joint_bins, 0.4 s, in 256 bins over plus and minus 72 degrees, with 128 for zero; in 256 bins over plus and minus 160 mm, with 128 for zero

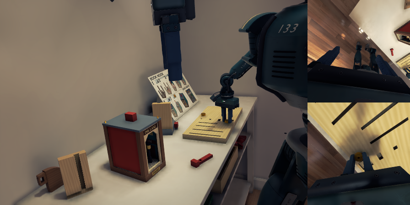R joints 85 127 -129 108 -102 47 -54, 84 -564 48, 1 0 -100, 63 -78 1, 23. L joints 138 44 -112 102 -55 97 -127, 403 204 470, 0 0 -100, 0 -100 0, 110. Torso joints 442. Base. Camera 437 653 540, 1 -96 -28, -99 2 -11

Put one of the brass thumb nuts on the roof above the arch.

124 121 148 136 132 144 105 1 128 128 128 128 128 128 128 255 129 128 128 128
